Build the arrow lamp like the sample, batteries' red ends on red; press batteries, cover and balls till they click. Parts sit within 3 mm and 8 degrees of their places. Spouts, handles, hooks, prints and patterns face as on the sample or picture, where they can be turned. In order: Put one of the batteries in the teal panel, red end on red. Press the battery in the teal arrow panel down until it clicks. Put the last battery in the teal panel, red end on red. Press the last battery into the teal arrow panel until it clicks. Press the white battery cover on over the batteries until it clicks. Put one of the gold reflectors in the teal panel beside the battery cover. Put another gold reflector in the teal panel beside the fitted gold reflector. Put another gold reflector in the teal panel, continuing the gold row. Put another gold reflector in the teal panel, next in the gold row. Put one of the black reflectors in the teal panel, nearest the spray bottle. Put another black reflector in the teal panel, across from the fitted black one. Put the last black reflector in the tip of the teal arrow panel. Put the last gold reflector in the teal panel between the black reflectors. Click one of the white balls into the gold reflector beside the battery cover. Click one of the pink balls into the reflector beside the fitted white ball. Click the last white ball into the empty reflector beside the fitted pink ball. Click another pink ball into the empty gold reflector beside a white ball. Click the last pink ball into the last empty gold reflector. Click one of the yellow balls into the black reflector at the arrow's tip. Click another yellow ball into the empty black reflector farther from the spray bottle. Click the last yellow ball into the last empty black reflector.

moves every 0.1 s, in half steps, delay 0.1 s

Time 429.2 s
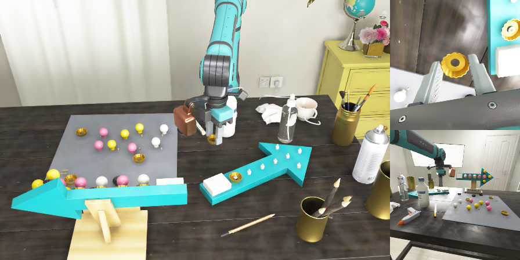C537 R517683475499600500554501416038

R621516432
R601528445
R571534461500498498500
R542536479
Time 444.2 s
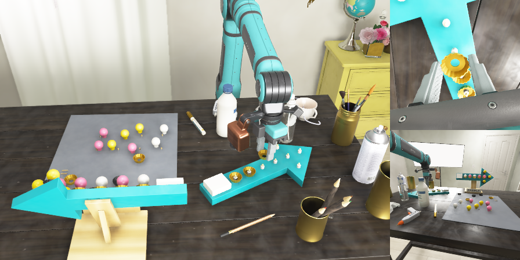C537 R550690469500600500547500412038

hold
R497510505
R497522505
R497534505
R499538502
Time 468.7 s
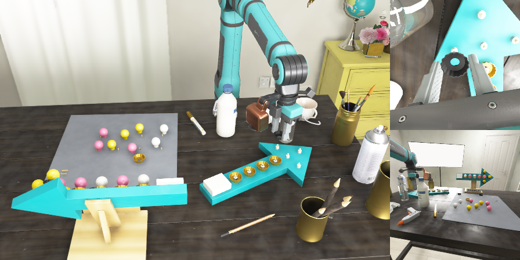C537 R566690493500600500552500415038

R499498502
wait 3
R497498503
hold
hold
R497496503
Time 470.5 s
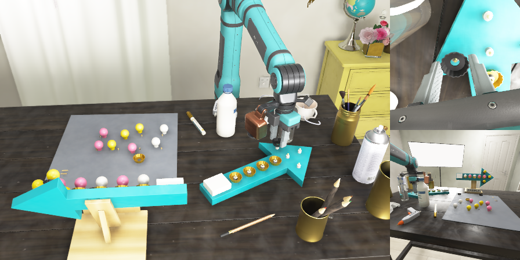C537 R565699493500600500552500415038

R499512502
R499512502
R499510502
R499510502
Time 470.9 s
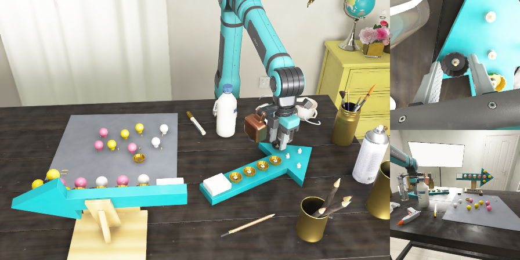C537 R565701493500600500552500415038

hold
hold
hold
hold
R500498502500500500510
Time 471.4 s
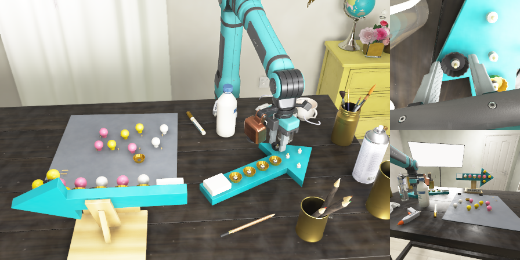C537 R565702493500600500552500415038

R500498502500500500508
hold
R499496502
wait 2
R499486502
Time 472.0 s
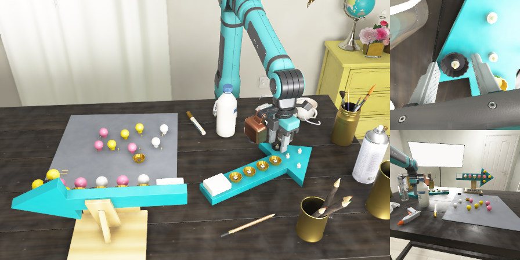C537 R565702493500600500552500415046

R496472501
R487450497500502500500
R471434491500504500500
R438436477500508500500
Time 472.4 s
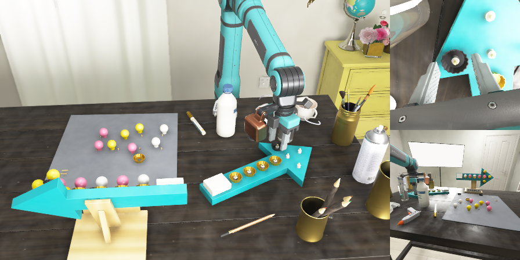C537 R564698493500600500552500414046

R408446462500510500505
R382464450500514500500
R368478443500514500500
R361486443498516500500
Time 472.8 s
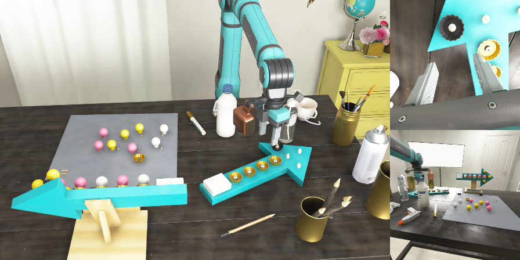C537 R551690487500600500547500412051

R359492441499514502500
R357496442499516502500
R357498442500516502500
R357500442500516500500
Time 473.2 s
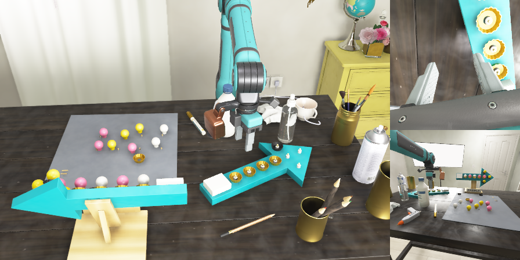C537 R529689477500600500540500408051

R359500441500514500500
R359502441500514500500
R359502441499514502500
R359506441499516502500
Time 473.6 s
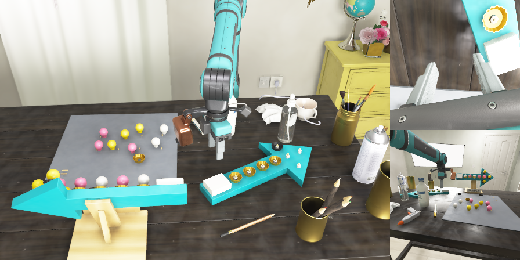C537 R508689468501600500532500405051

R359510441499516502500
R361518443500516502500
R370530445500514502500
R396548457500512500500
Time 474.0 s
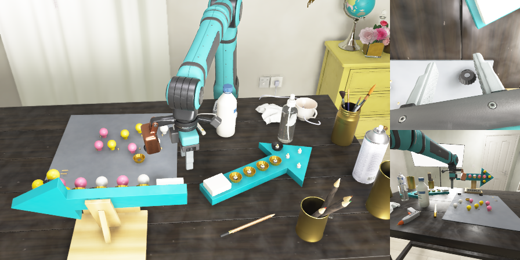C537 R489691460500600500525500403051

R428564471
R462562487
R484552496499502502500
R494532500
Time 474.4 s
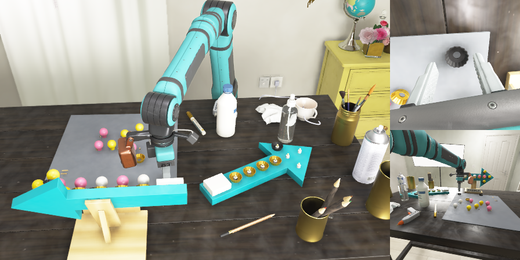C537 R475700454501600500520500402051

hold
hold
hold
hold
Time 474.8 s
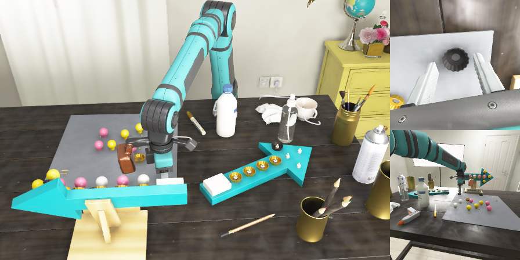C537 R474704454500600500520500402051

hold
hold
R502498501
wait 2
R502504501
R502508501
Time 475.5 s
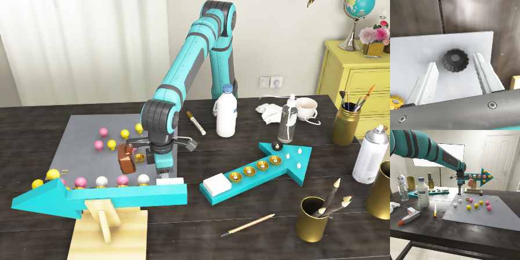C537 R475704454500600500520500402051

R502512501
R502512500
R500510502
R500506502
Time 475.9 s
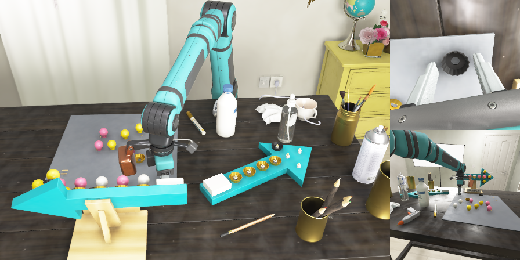C537 R475706454500600500520500402051

R500502502
hold
hold
R500498502500500500484
hold
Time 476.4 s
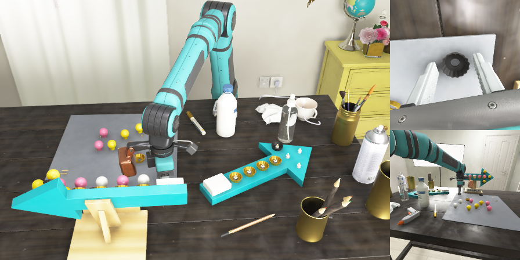C537 R475707454500600500520500402045

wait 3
R500498502500500500496
hold
hold
R500484502
R500468502
R502440501
